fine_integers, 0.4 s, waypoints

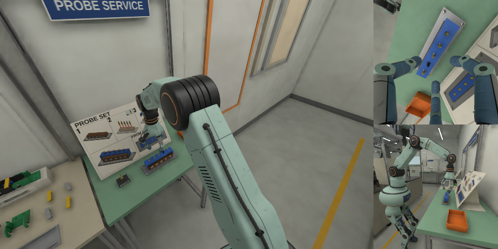R 548 -68 993, -7 0 -100, 100 0 -7, 57, tips 0 -36 146, 32 18 147, -32 18 147. Base. Camera 38 155 1554, 61 -50 -62, -63 -77 0
54817,-6814,99281,-21860,-21844,865,5732,0,-3644,14633,3181,1845,14667,-3182,1842,14667,0,0,0

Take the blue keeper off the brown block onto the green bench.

54507,-6455,93372,-21762,-21930,743,5779,0,-3670,14639,3164,1875,14650,-3165,1874,14651,-6,5,-1
